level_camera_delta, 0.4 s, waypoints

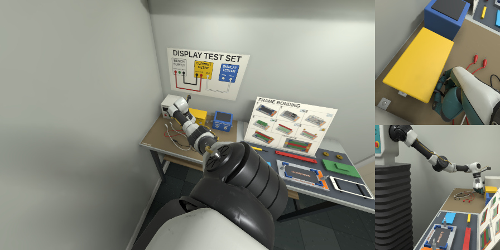R -2 677 681, -30 87 38, 86 42 -28, 0, tips 16 36 106, 20 58 109, 6 45 63, -10 43 56, -22 42 51. Base. Head -55 46. Camera 706, 0 72 69, 100 0 0

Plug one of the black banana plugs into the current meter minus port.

R504480489500500500509t501494501i499507499m500499507r500499504l501497504 B500500500
